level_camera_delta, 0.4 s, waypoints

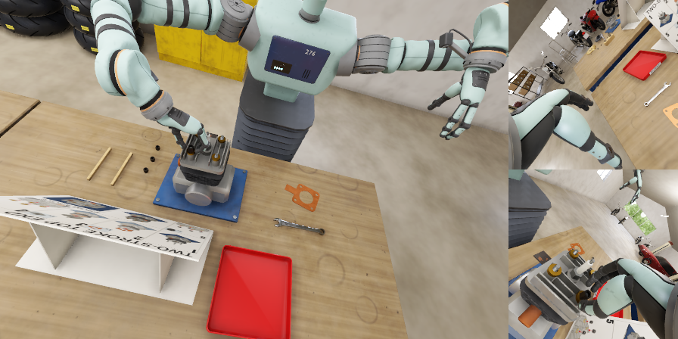R -65 435 367, 7 100 -1, 99 -7 -14, 23, tips 12 22 104, 20 57 105, 6 57 105. L 500 268 408, 0 100 0, 15 0 99, 81, tips 13 10 103, 18 -89 104, 3 -90 105. Base. Camera 665, 17 79 59, 98 -20 0

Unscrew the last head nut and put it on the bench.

R500505500500500500499t500501500i500499500m500498500 L501500500500500500500 B500500500
